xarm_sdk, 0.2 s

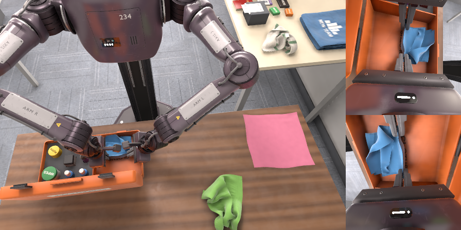R 408 -133 37, -16 5 -99, 99 1 -16, 4. L 406 -33 39, -13 -58 -81, -99 -1 16, 3. Base. Camera 771 117 939, -50 4 -86, 11 99 -2
right.set_servo_cartesian([407.8, -133.1, 36.9, -170.7, -2.7, 90.0])
right.set_gripper_position(27)
left.set_servo_cartesian([405.8, -32.9, 39.1, 168.7, -34.7, -83.1])
left.set_gripper_position(22)
base.move(0.0, 0.0, 0.0)

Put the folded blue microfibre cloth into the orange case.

right.set_servo_cartesian([422.5, -132.6, 35.3, -173.3, -2.7, 90.1])
right.set_gripper_position(13)
left.set_servo_cartesian([421.5, -32.8, 37.5, 171.9, -35.0, -84.9])
left.set_gripper_position(0)
